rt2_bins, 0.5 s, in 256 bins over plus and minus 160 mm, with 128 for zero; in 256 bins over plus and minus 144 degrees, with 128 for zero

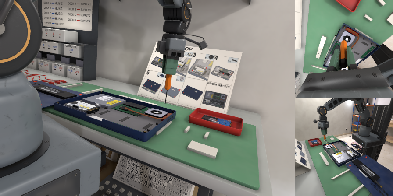R 571 33 176, 0 0 -100, -64 -77 0, 18. Base. Camera -6 -317 257, 78 57 -27, 62 -78 12

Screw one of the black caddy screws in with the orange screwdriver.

0 145 224 128 128 128 148 232 128 128 128
